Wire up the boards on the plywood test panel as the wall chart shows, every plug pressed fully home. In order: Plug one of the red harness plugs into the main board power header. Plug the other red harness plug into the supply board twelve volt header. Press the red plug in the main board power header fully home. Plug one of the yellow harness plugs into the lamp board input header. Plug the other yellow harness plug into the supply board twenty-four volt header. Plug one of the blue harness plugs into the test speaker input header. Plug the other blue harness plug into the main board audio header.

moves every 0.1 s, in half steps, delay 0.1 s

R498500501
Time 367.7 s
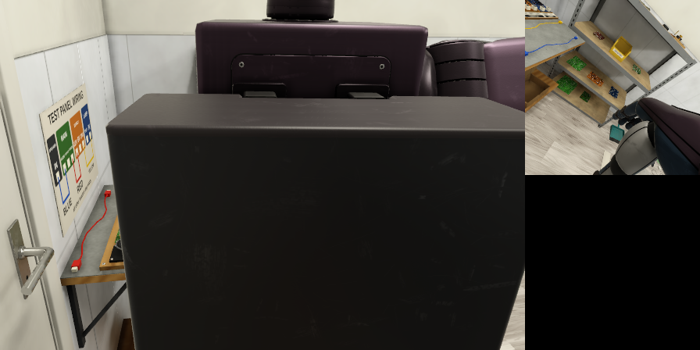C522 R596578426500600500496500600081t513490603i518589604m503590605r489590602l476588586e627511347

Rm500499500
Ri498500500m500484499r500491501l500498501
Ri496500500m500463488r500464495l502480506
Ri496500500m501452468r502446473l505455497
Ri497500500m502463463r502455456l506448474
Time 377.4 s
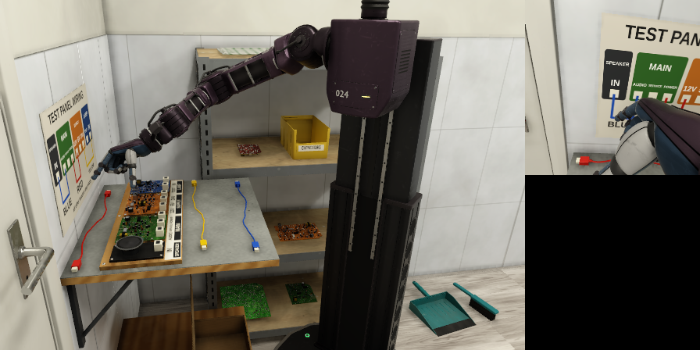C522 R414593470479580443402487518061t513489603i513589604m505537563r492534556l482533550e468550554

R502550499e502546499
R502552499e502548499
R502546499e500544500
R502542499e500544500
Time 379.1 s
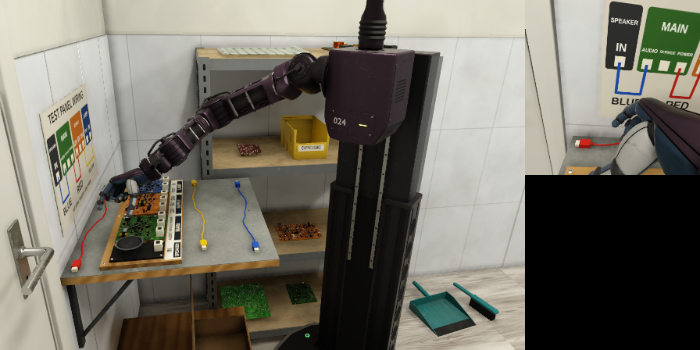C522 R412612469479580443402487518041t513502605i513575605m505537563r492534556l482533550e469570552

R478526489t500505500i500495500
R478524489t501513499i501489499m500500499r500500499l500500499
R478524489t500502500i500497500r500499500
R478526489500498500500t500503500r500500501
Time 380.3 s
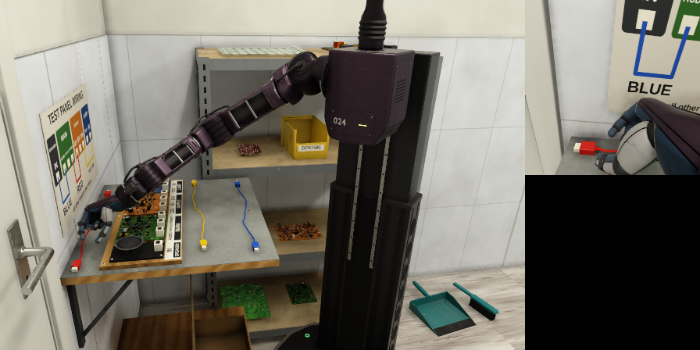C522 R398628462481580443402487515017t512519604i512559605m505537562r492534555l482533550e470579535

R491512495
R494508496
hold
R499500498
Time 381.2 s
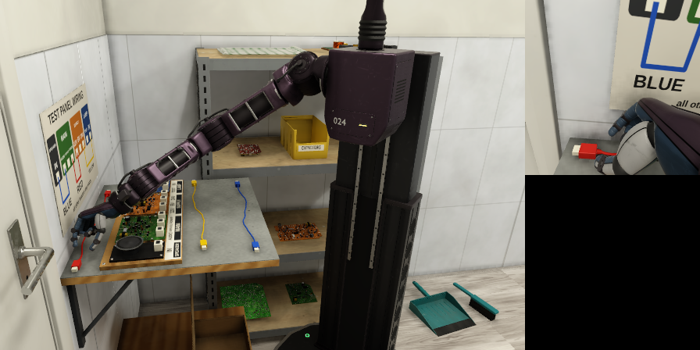C522 R395631460481580443402487514018t512518604i513560606m505537562r492534555l482533550e470579530

R496514480
R494520474
R495526476
R497528482
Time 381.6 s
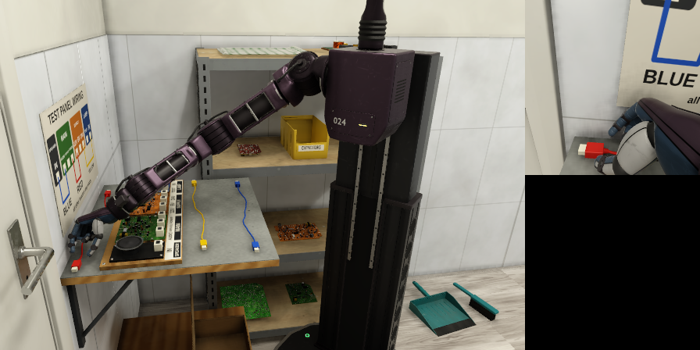C522 R394634457481580443402487514018t512518604i513560606m505537562r492534555l482533550e471581523

R500524489
R502518495t500505500i500494500
R501508497
R502508499i500494500
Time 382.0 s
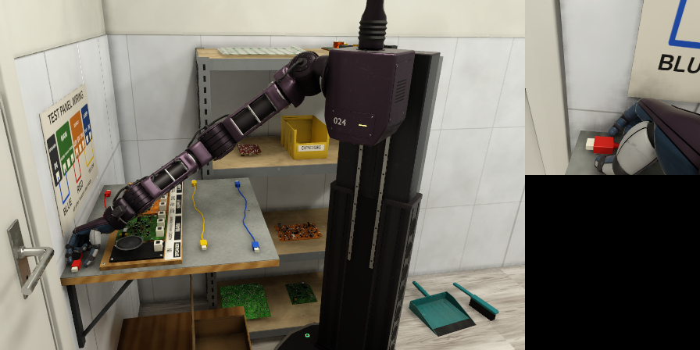C522 R393639454481580443402487514017t513519604i513559606m505537562r492534555l482533550e472581516

R499508498t499504500i501494500
Rt499504500i501494500
Rt499504500i501494500
Rt498505500i500494500
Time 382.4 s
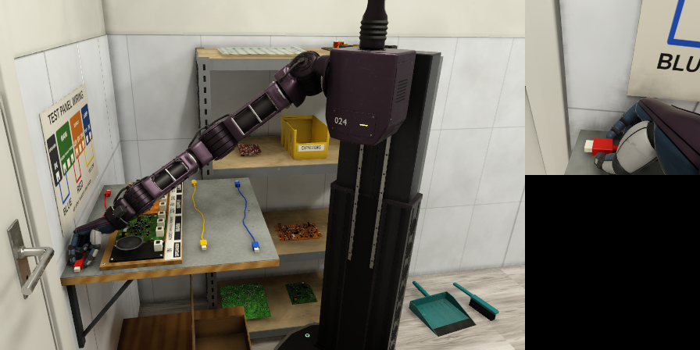C522 R393639455481580443402487514012t514520605i513552606m505537562r492534555l482533550e472581515

Rt498506500i500496500
Rt498504499i500495498
Rt499509498i502491497m500500498r500500499l500500499
Rt499513496i502488495m500500497r500500497l500500498
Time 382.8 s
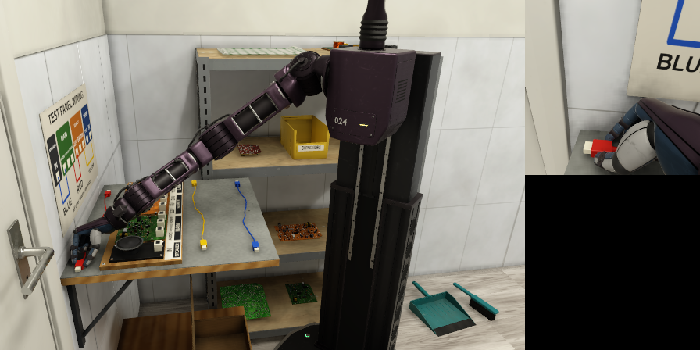C522 R393639455481580443402487514010t514521605i513549606m505537562r492534555l482533550e472581515

Rt499514496l501500498
Rt499515496i502489496m500500497l501500498
Rm500500497r500500498l501500498
Rt500507499i501495499m500500499r500500499l500500499
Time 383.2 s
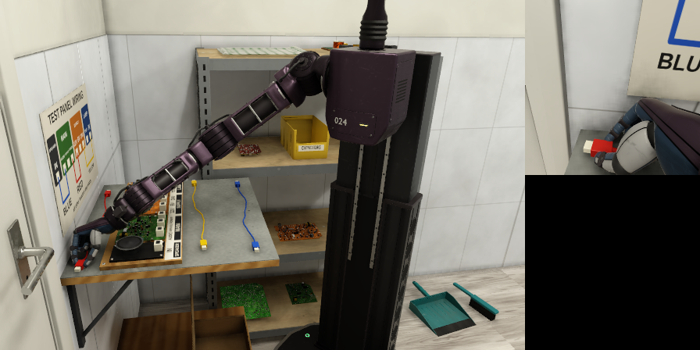C522 R393639454481580443402487514008t514521604i514547605m505537559r492534553l483533548e472581515

Rt500499500i499500500m500500502r500500501l500500501
Rt500497500i499502500
Rt499495500i499504499l500500501
Rt498492500i499513499r500500501l500500501
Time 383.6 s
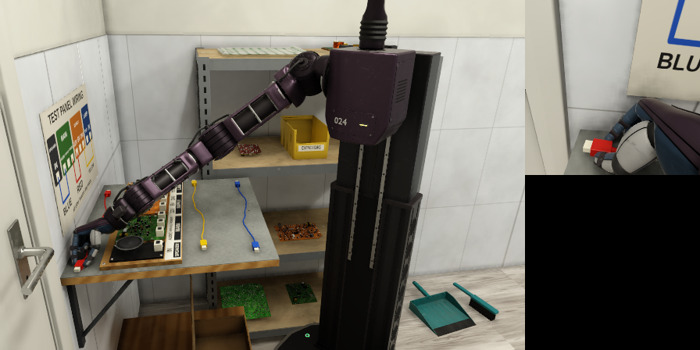C522 R393639455481580443402487514010t515520604i513548606m505537560r492534553l482533548e472581515

Rt497491500i499513499m500500501r500500501l500500501
Ri500509500r500500502
Rt496491500m500500501l500500501
R504502500t495490501m500500501l500500501
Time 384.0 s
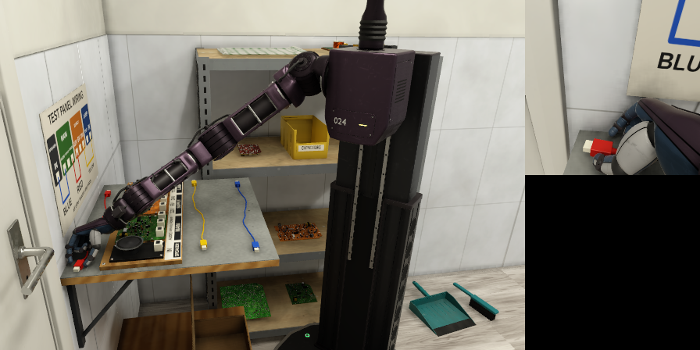C522 R392639455481580443402487514018t515518604i513560605m505537561r492534554l482533549e472581515

R507494506t495490501
R509480516t495489501m500500501
R513466527t495492500e488490565
R512460530t499502500
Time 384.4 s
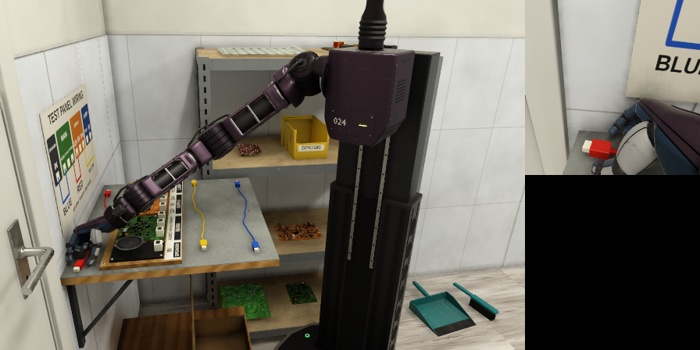C522 R393638456481580443402487514027t512510605i513561605m505537562r492534555l482533550e472582519

R512466525t502509500
R508478514t503510500
Rt502507500
hold
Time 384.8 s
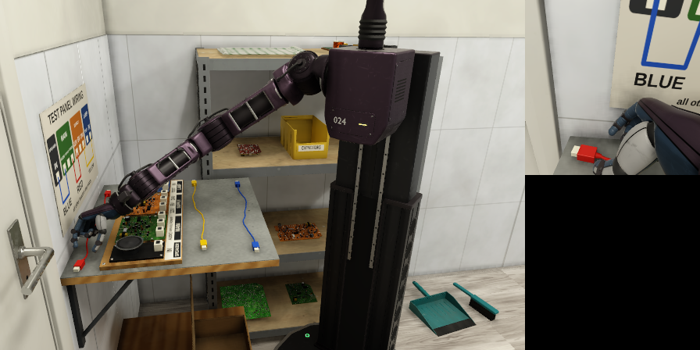C522 R395631460481580443402487515022t512514605i513561605m505537562r492534555l482533550e470579530

hold
R504498498
R504494498t500499500i500502500
R506478500
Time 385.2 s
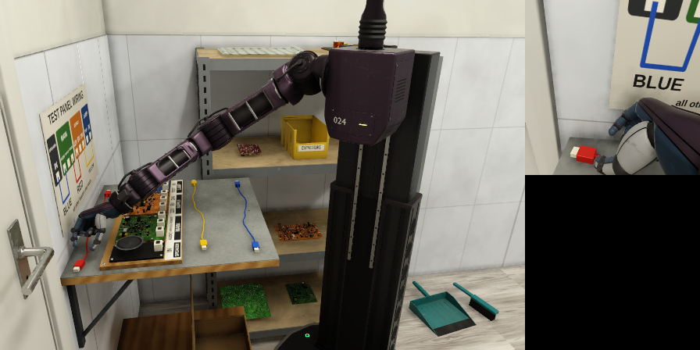C522 R395631461481580443402487515019t513517605i513561605m505537562r492534555l482533550e470579530

R510458503
R522434506t500499500
R535420507
R537428506
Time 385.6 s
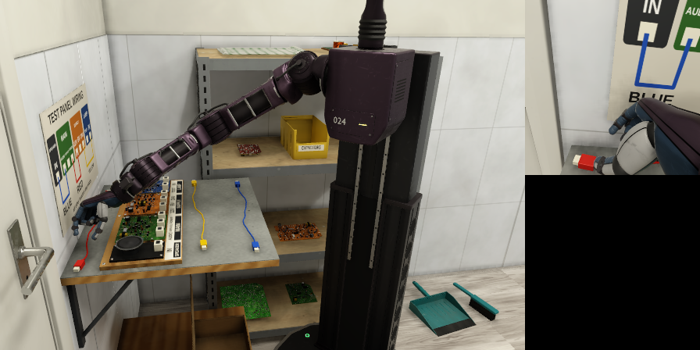C522 R398621461481580443402487515021t512516605i513563605m505537562r492534555l482533550e468576535

R530446505
R518470501
hold
hold
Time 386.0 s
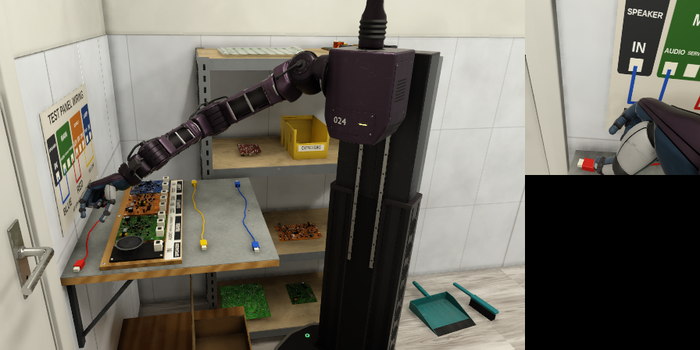C522 R402612462481580443402487515021t512516605i513563605m505537562r492534555l482533550e467572542

hold
R502498499 B502498503
B505493511
B508490516
B506492512
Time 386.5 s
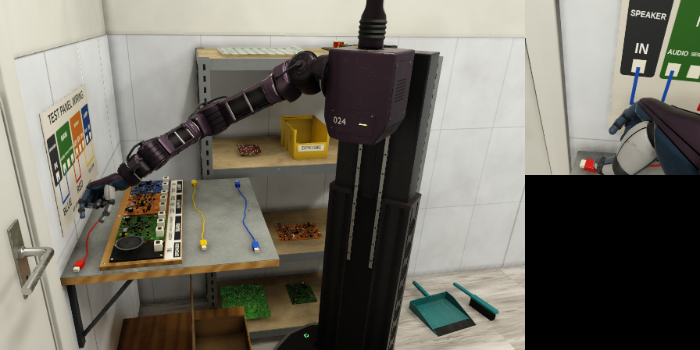C522 R402612460481580443402487513021t512516605i513563605m505537562r492534555l482533550e465572541

hold
hold
hold
hold
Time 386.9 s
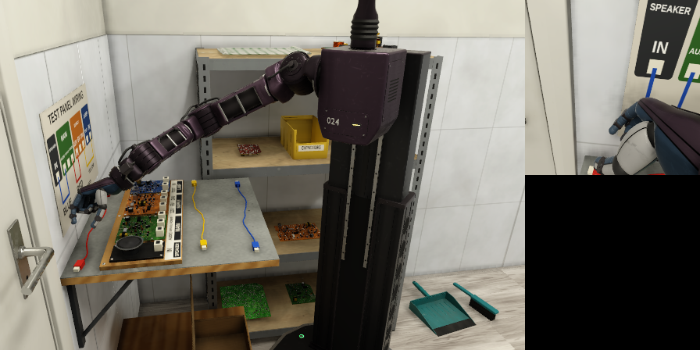C522 R400612456483580442401487511021t512516605i513563605m505537562r492534555l482533550e462572539

hold
R493520505497498499500
R488542513492494497500
R482568525487488495500
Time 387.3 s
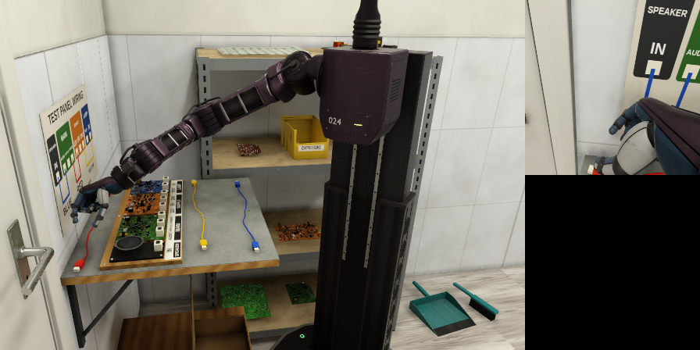C522 R400613456483580442401487511021t512516605i513563605m505537562r492534555l482533550e463572539

R475584530484486492500
R477578529484488493500
R484556519490494497500
R494530511496498500500
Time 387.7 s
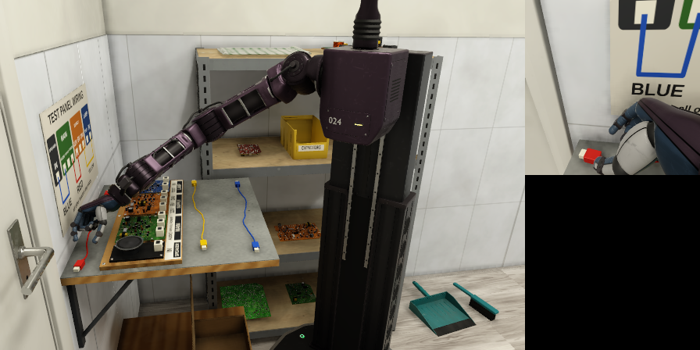C522 R396628461492574433400493503021t512516605i513563605m505537562r492534555l482533550e464576537

hold
hold
hold
R500498500
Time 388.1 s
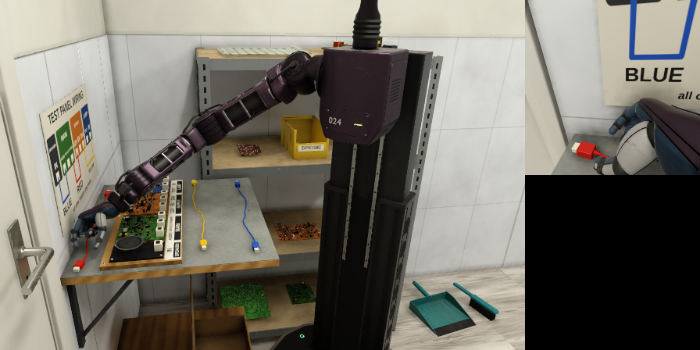C522 R395632463493573432400493503021t512516605i513563605m505537562r492534555l482533550e465577536

hold
R501502493
R503506486
R503510475
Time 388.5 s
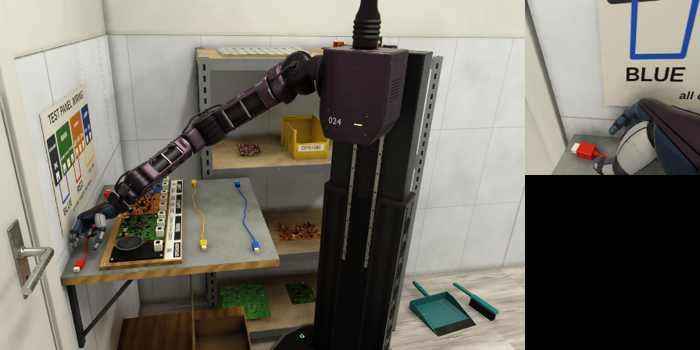C522 R394633462493573432400493503021t512516605i513563605m505537562r492534555l482533550e465577535

R500516470
R501522471
R502524478
R503522486
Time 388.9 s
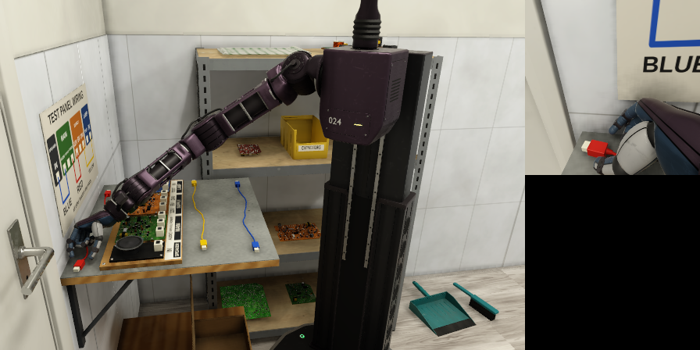C522 R394637456493573432400493502021t512516605i513563605m505537562r492534555l482533550e465579528

R501516493
R501508497
hold
hold
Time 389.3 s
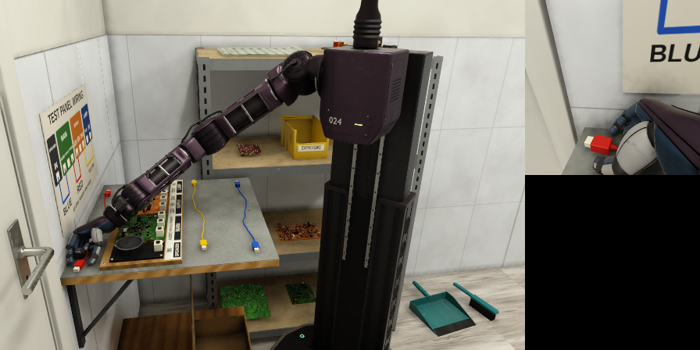C522 R394639455493572431400493503022t514516604i513563605m505537562r492534555l482533550e466580523

Rt499505500i500496500
hold
R504506498
Rt499505500i500496500
Rt498505500
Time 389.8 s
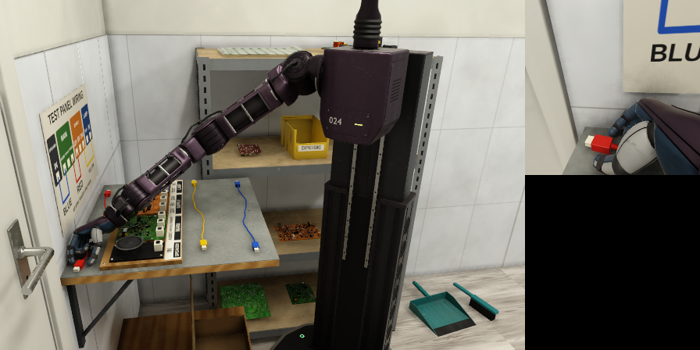C522 R394639455493572431400493503018t514518605i513559605m505537562r492534555l482533550e466580523

Rt498505500i500496500
R501506497503500501500t498506499i500496500
Rt498507499i500496500
Ri500496500
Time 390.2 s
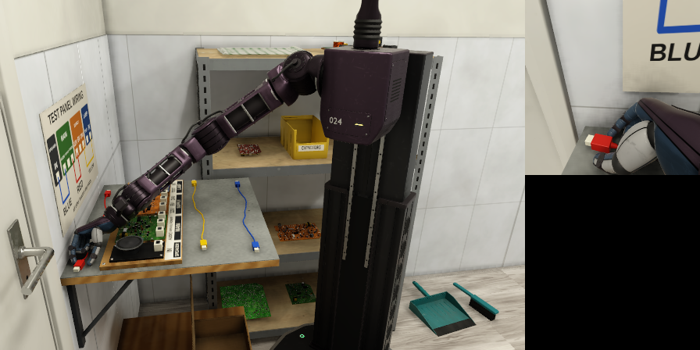C522 R394639455494573432400493502014t515519605i513555605m505537562r492534555l482533550e466580523

Ri500496500
Rt497506499i500496500
Ri500496500
Rt497507499i500495500
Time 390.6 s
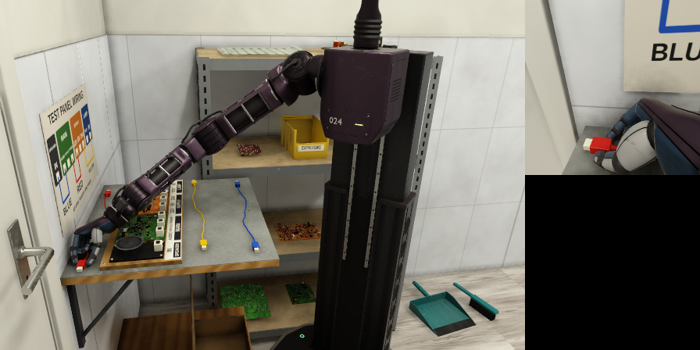C522 R394639455494573432400493502010t515522605i513551605m505537562r492534555l482533550e466580523

Rt497505500i500501500
Rt498507498i501496498
Rt498511497i502491497m500500498r500500498l500500498
Rt498514496i502487496m500500497
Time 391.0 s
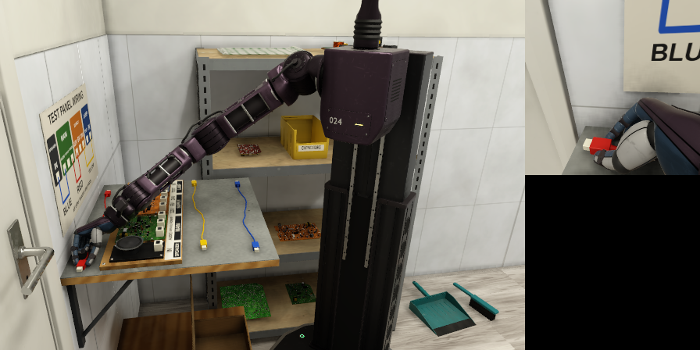C522 R394639455493573432400493502009t515522605i513550605m505537562r492534555l482533550e466580523

Rt498514496i502489496r500500497l501500498
Rm500500497l501501498
Rt498515496r500500498
Rm500500497r500500498l500500498
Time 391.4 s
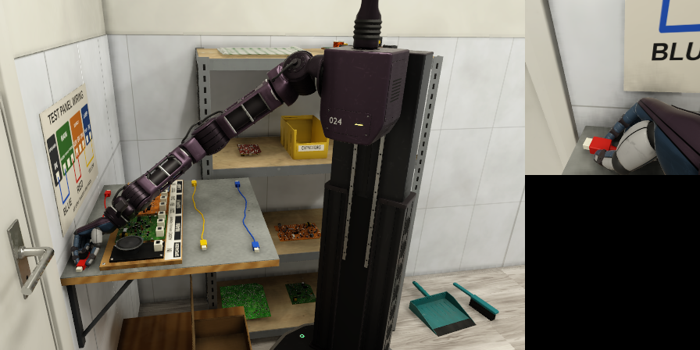C522 R394640455493573432400493502007t516523605i514548605m506537559r492534553l482533547e466580523

Rr500500498l500500498
hold
Rm500500498r500500498l500500498
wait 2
R507486501500500500500m500500498r500501498l500501499
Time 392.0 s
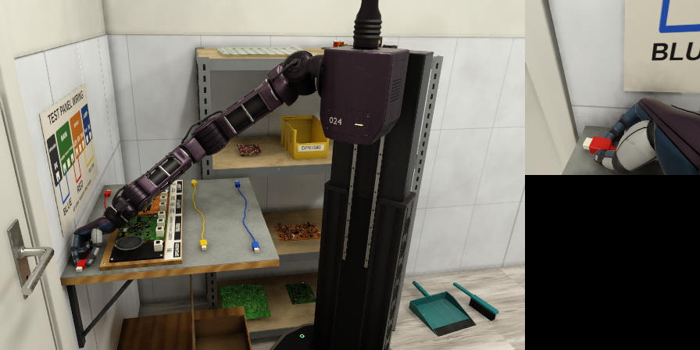C522 R394640455493573432400493502007t516523605i514548605m506537555r492533549l482534544e466580523

R517468504503498501500
R532452509509490511500t500512497i501490497
R547444513518480523500t502513496i501489496m500501499r499501499
R556440516524470533500i501488496e496474580
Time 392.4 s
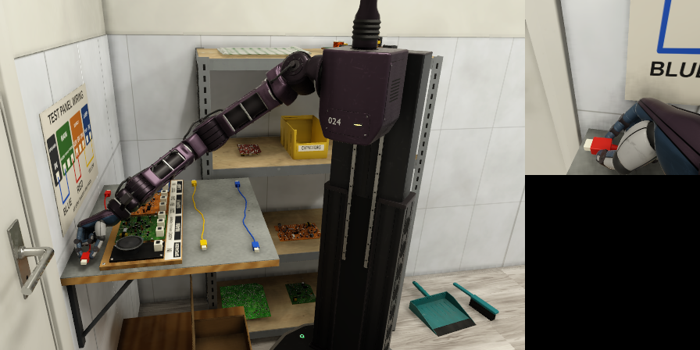C522 R398633456493576435401489498007t514524605i514549605m506537553r492534548l482535543e466580531

R560444519529464538500
R556454527531460539500r500501500
R551462535533460538500
R545470542533460538500
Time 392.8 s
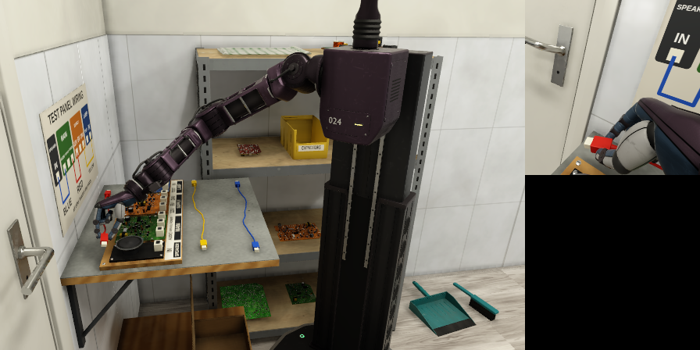C522 R409623462486585449411467470007t515525604i513549606m506538553r491535547l482535543e466574546

R540480546533460538500
R536486550534460540500
R533490554534462540500
R529492555533462538500
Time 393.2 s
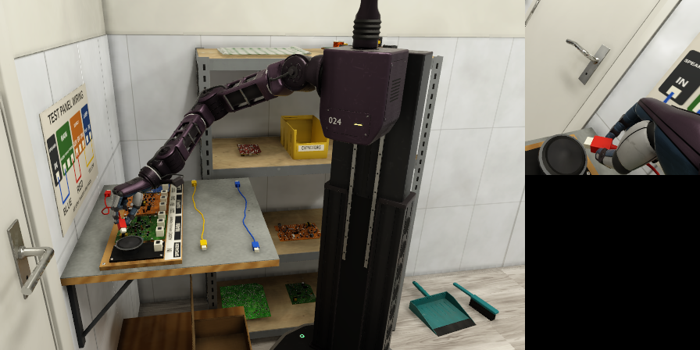C522 R416619472472589464435455439007t515525604i513550606m506538553r492536547l482535543e465564558

R528494553533462538500
R528494553531462539500
R532494556532462541500
R532494558533462538500
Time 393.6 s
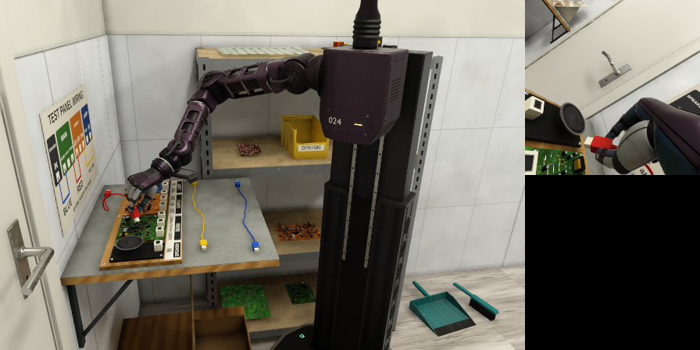C522 R421618484455586475467458415007t515525604i513550606m506538553r492536547l482535543e466553566

R532494558533462538500
R534494562534462540500
R535496565533462538500e492428480
R533504564529468534500e498454490
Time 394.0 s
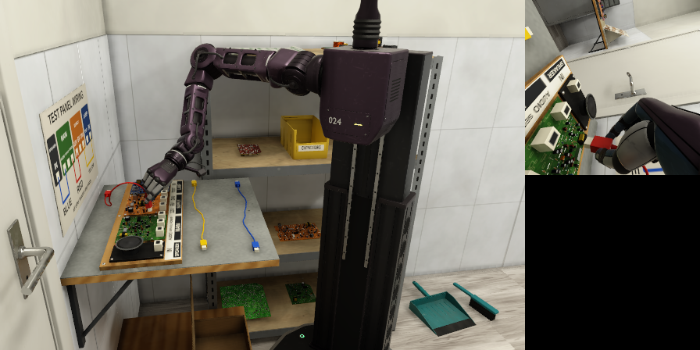C522 R427616496439576479502475403007t515525604i513550606m506538553r492536547l482535543e462533563

R528514558523474530500
R520528539516484517500
R510534520508492510500t500508498i502490497
R504524505t500505499i501493498m500499501
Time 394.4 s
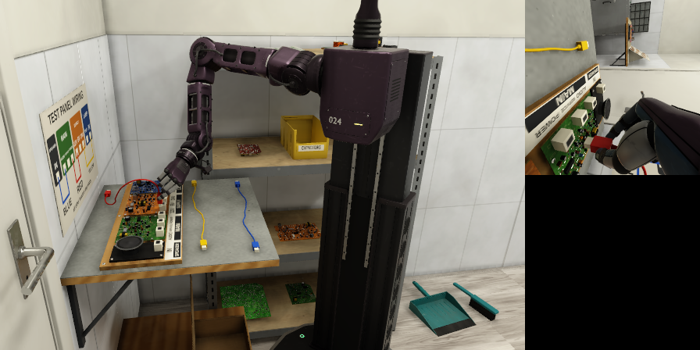C522 R432620506430568478521490403007t515525604i513550606m506538553r492536547l482535543e461528562

Rm500499502r500500501l500500501
Rr500500502
Rm500500502l500499502
hold
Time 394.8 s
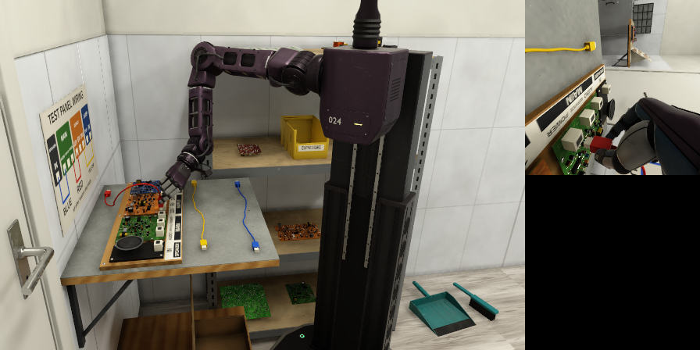C522 R432622507429567478521491403007t515524605i513550606m506537554r492536549l482535544e462531563

R502500499
R500506500498492505500
R503510501496486510500
R503510501495486509500
hold
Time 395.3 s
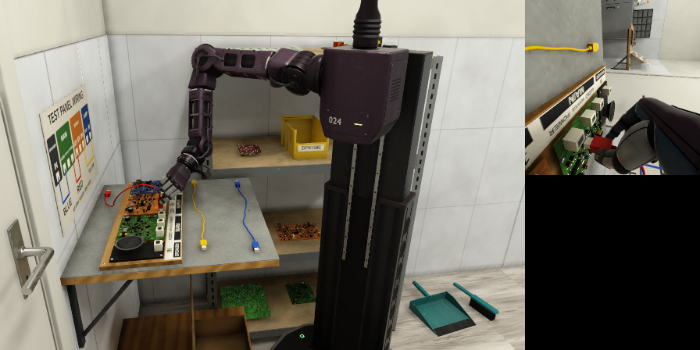C522 R432623507428565474526491404007t515524605i513549606m506537555r492536549l482534545e462533564

R502500499
hold
hold
R503500501496500506500
R505502502491498510500
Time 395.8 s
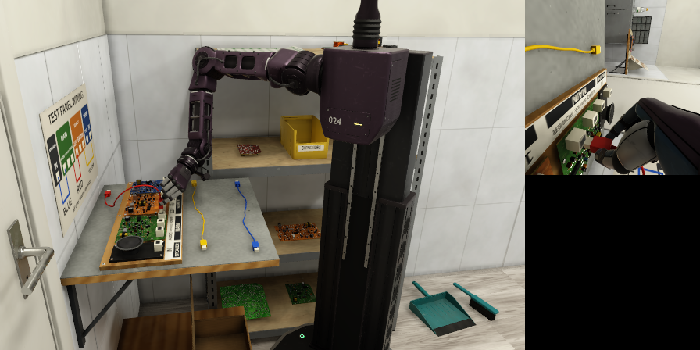C522 R432623507428563471529490405007t515524605i513549606m506537555r492536549l482534545e463534565

R505506502
R502506499497498503500
R501504497
R501504497
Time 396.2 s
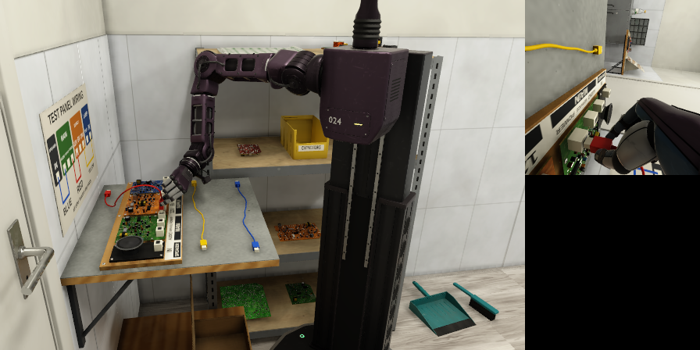C522 R433624507426559468531487406007t515524605i513549606m506537555r492536549l482534545e464538566

R501506497
R501506497
hold
Rt501507498i501492497
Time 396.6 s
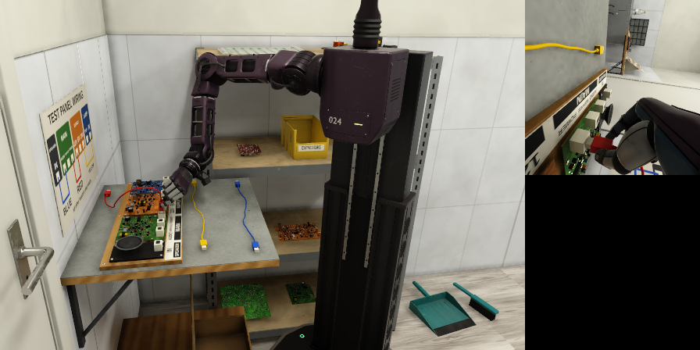C522 R433625507426558467531487406007t515524605i513549606m506537555r492536549l482534545e464539567

Rt501508498i501491497l501501499
Rt501510498i501490497m500500499r500500499
Rt502511497i502489496m500500498r500500498
Rt503522492i505478490m500500499r500500499
Rt505536481i508465477
